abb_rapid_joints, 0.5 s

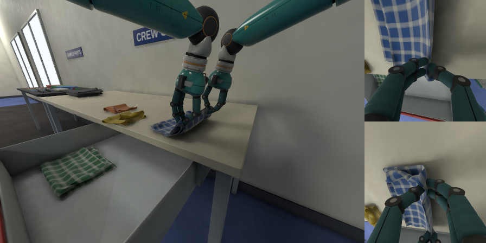R joints 115 52 -102 66 -67 58 -8, 668 -173 863, 18 18 -97, -73 -64 -25, 0, tips 0 -8 147, 12 8 148, -12 9 148. L joints 117 21 -88 70 -95 85 -65, 555 -47 861, 19 17 -97, -73 -63 -25, 0, tips 0 14 146, 12 -3 147, -12 -5 146. Torso joints 415. Base. Head -6 20. Camera 192 -9 986, 93 -9 -34, -10 -99 0
T_ROB_R: MoveAbsJ [115.1,52.0,-102.0,66.5,-67.2,58.2,-8.3], vmax, fine, tool0;
T_ROB_R: g_MoveTo 0.0;
T_ROB_R: Set_thumb [0.0,-7.9,146.6];
T_ROB_R: Set_index [11.5,8.4,148.2];
T_ROB_R: Set_middle [-11.5,8.8,148.4];
T_ROB_L: MoveAbsJ [116.6,21.1,-87.5,69.9,-94.8,85.3,-64.9], vmax, fine, tool0;
T_ROB_L: g_MoveTo 0.3;
T_ROB_L: Set_thumb [0.0,13.6,145.5];
T_ROB_L: Set_index [11.5,-2.6,146.7];
T_ROB_L: Set_middle [-11.5,-5.1,146.2];
Set_torso [414.8];
Set_base [0.0,0.0,0.0];
Set_head [-5.8,20.1];

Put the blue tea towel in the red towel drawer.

T_ROB_R: MoveAbsJ [115.1,51.9,-102.0,66.3,-67.2,58.2,-8.2], vmax, fine, tool0;
T_ROB_R: Set_thumb [0.0,4.7,141.0];
T_ROB_R: Set_index [11.5,-2.4,143.5];
T_ROB_R: Set_middle [-11.5,-2.6,143.5];
T_ROB_L: MoveAbsJ [116.5,21.3,-87.5,70.1,-94.8,85.3,-64.9], vmax, fine, tool0;
T_ROB_L: g_MoveTo 0.0;
T_ROB_L: Set_thumb [0.0,3.9,141.7];
T_ROB_L: Set_index [11.5,5.6,142.9];
T_ROB_L: Set_middle [-11.5,1.9,143.5];
Set_base [-4.7,73.0,-6.2];
Set_head [-5.9,20.2];
